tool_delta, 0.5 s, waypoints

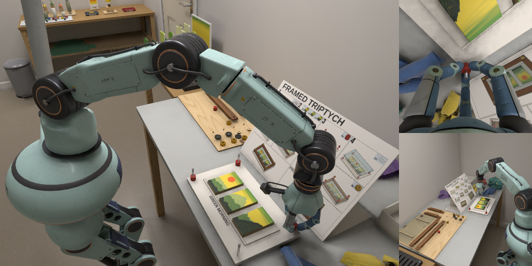R 246 632 450, 0 100 0, 71 0 71, 13, tips 0 -13 146, 13 8 146, -13 7 146. Base. Camera 1478, 0 59 81, 100 1 0

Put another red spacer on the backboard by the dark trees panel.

R500501513500500500487t500501499i498499499m502499499 B500500500
